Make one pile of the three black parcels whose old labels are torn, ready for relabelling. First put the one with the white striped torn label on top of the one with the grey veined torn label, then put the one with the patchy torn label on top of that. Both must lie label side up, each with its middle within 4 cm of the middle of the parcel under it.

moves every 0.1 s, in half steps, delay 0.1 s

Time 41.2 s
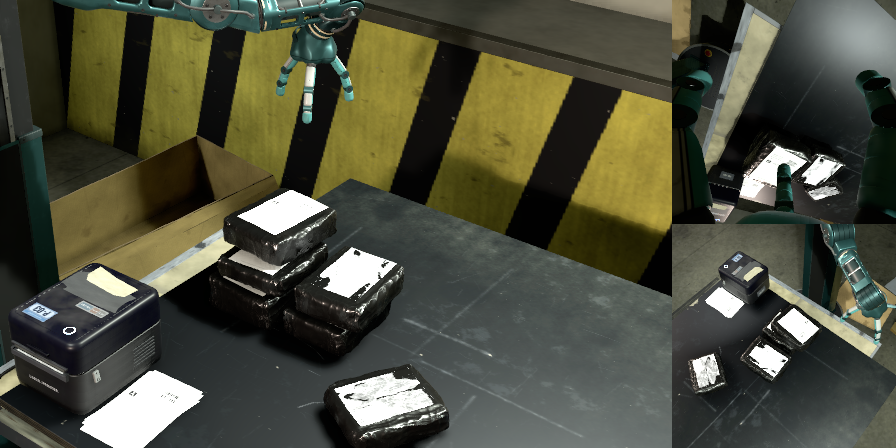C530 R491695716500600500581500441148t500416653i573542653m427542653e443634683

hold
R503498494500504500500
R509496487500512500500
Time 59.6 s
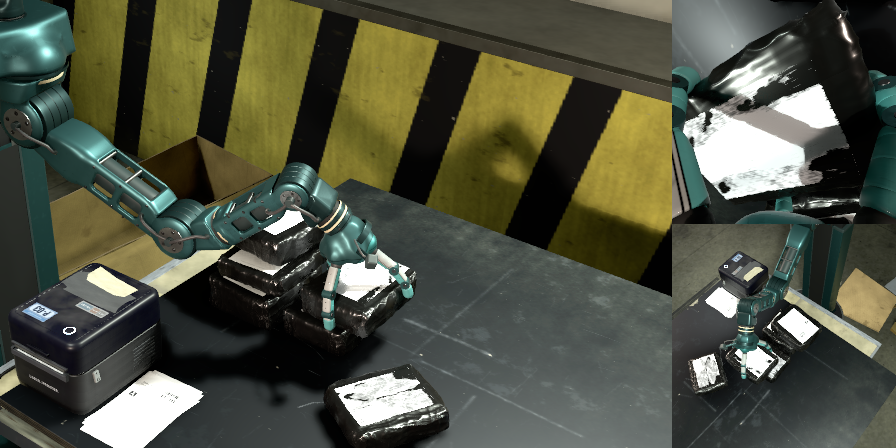C530 R514741600518598498402518509148t500408647i573542650m419547645e434722625

R506506394496526496500t498526507i480484506m525476509
R507504389497526494500t498526507i480484506m525475509
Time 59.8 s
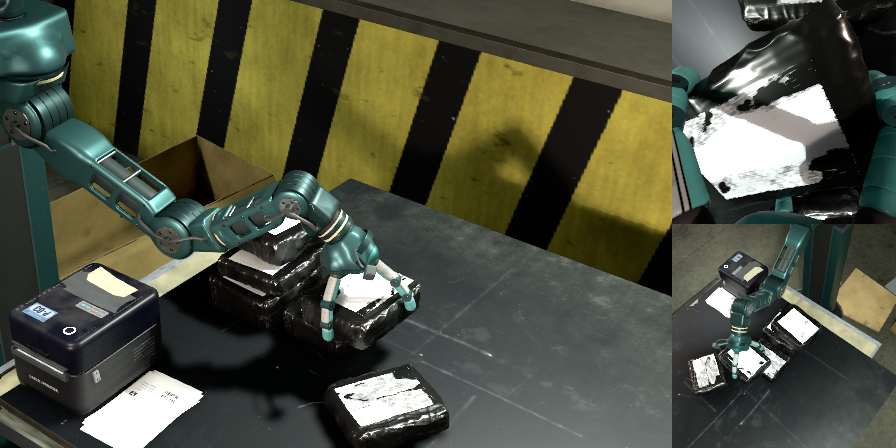C530 R515742590519598495403519517148t500408647i573542650m419547645e434718621

R506506388496526493500t498526507i480484506m525475509
R506506391494526495500t498526507i481484506m525475509
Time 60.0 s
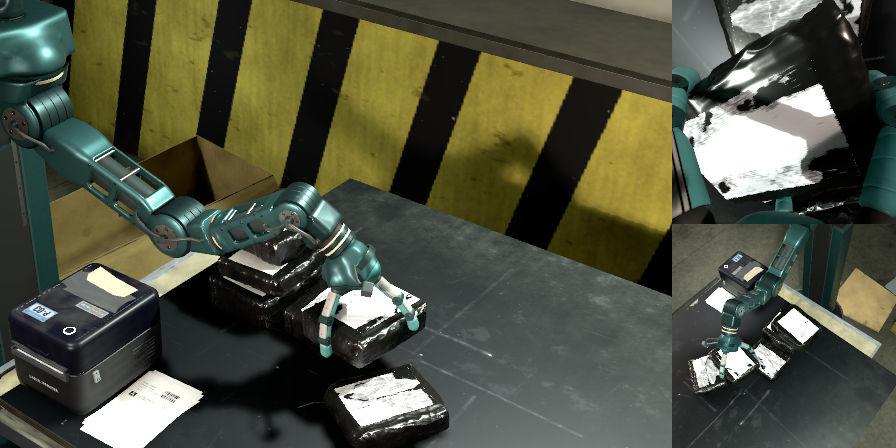C530 R516743578520598492406521525148t500408647i573542650m419547645e434714616

R506512396494524495500t498525507i481484506m525475509
R505516409496520496500t498525507i481484506m525475509
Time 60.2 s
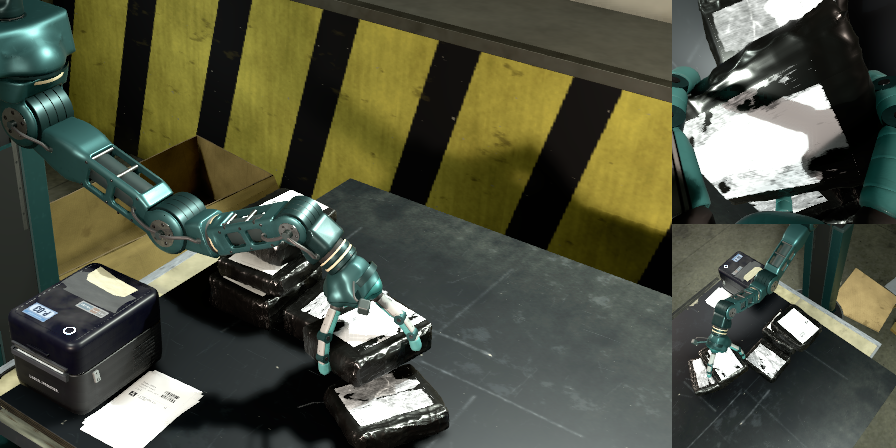C530 R516744567520597489409523534148t500408647i573542650m419547645e434708612

R502524439496512496500t498526507i481484506m525475509
R500526470t498526507i481484506m525474509
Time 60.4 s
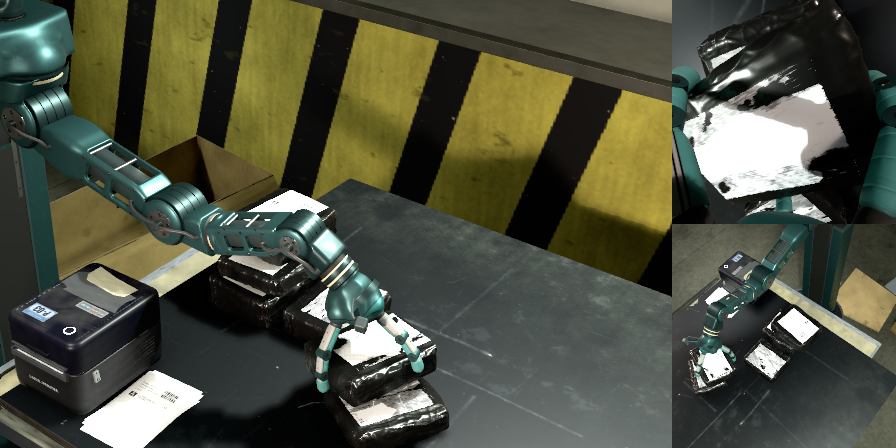C530 R517746558520597486411524539148t500408647i573542650m419547645e435701609

R501528490t498526507i482484506m525474509
R503520497t498526507i482484506m525474509
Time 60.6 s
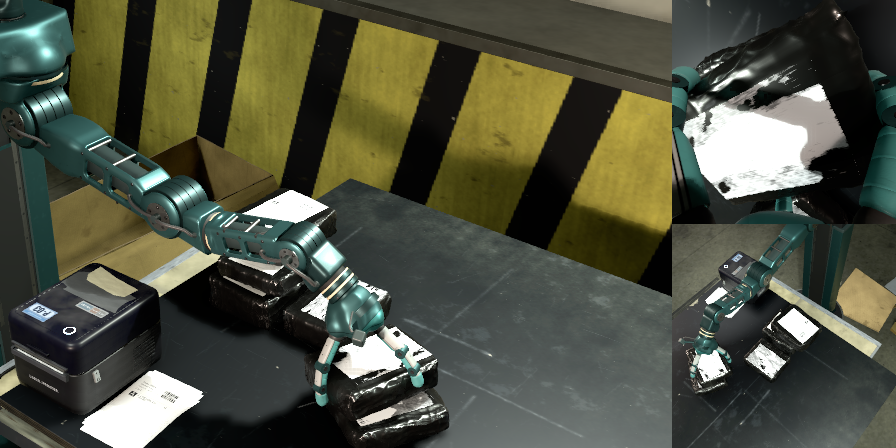C530 R517750556521597485412525540148t500408647i573542650m419547645e434701609

Rt498526507i482484506m525474509
R499508501t498526507i482484506m525474509
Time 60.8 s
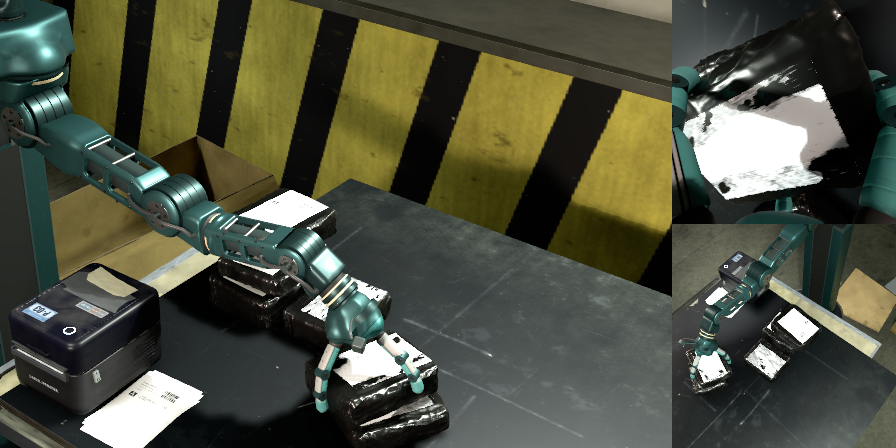C530 R517750556521597485412526540148t500408647i573542650m419547645e435700608

Rt498525507i483484506m525474509
Rt498525507i483484506m525474509
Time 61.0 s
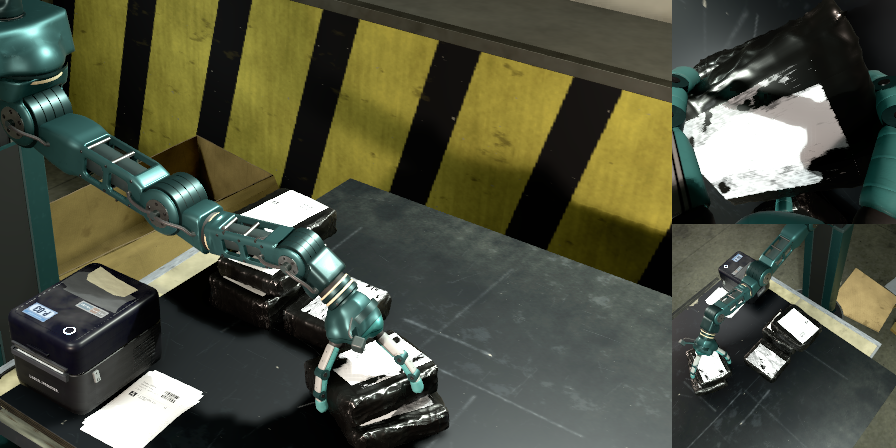C530 R517751556521597485412526540148t500408647i573542650m419547645e435700609

Rt498518506i487488505m521484508
Rt499506503i496496502m506494504
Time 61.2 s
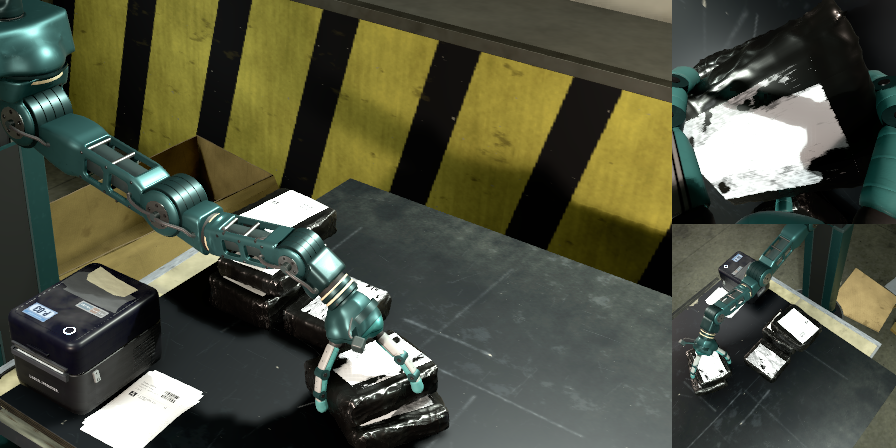C530 R517751556521597485412525540148t500406647i574543649m418547645e435700609

Rt500499500i501500500m499500500
R501506501t500499499m499501499
R501504501t500499499i501501501m499501499
R501500501t500499498i501501500m499501499
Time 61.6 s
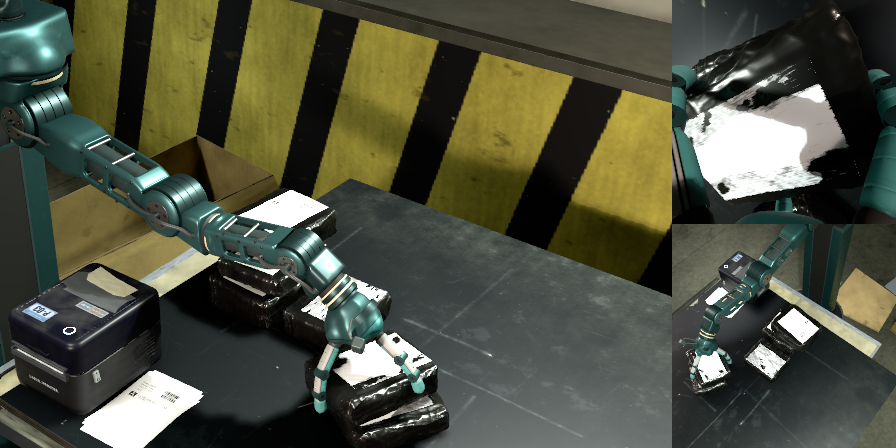C530 R517751556521597485412525540148t500405646i575543649m416548644e434700609

R501496501t500496496i505503499m494503497
Rt500491493i513507491m491505495
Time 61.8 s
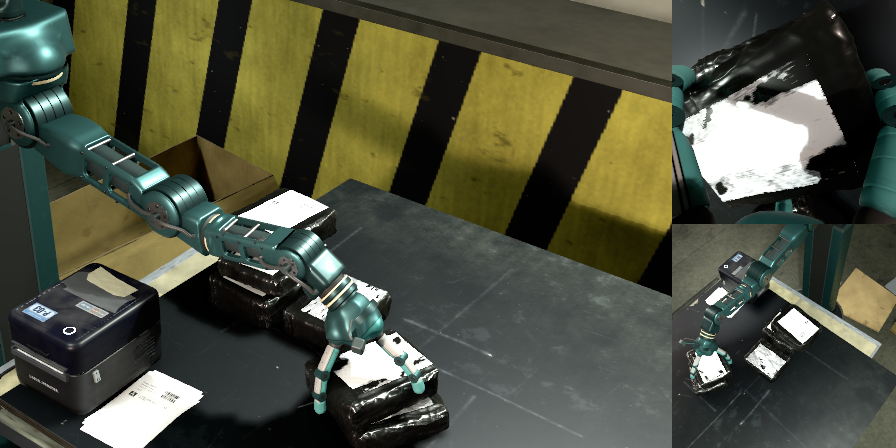C530 R517751556521597485412525540148t500405645i577544649m416549643e434701609

R500498500t500487490i520512485m491505495
Ri515509489
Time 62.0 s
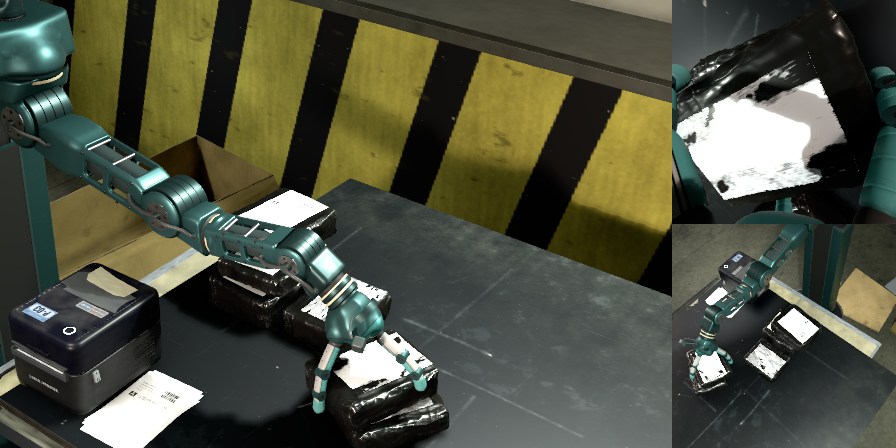C530 R517751556521597485412526539148t500399641i584548645m410552640e434701609

Rt500495496i508504494
Ri501501499
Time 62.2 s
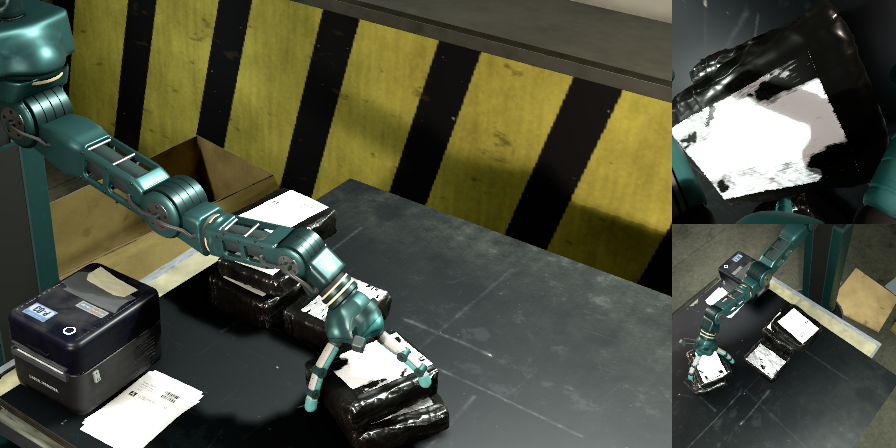C530 R517750556521597485412526539148t500391635i595555637m406554638e434701609

R500492500e501488499
R500476500e501472499
